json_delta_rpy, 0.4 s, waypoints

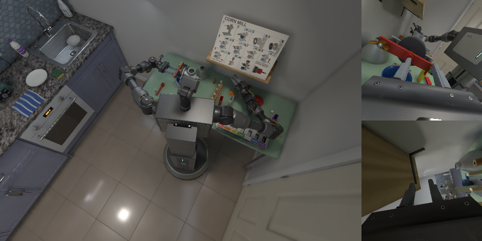R 475 -315 235, 70 67 25, 9 26 -96, 34. L 514 180 178, -32 -95 0, -90 31 30, 53. Base. Camera -454 -101 1489, 37 10 -92, 16 -99 -5

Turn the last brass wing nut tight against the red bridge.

{"right": {"position": {"x": -1.1, "y": 0.4, "z": 0.6}, "rotation": {"roll": -0.2, "pitch": 0.0, "yaw": 0.0}}, "left": {"position": {"x": -16.5, "y": 5.5, "z": -25.7}, "rotation": {"roll": 0.2, "pitch": 0.4, "yaw": -0.3}}, "base": {"forward": 0.2, "left": 0.0, "turn_left": 0.1}}
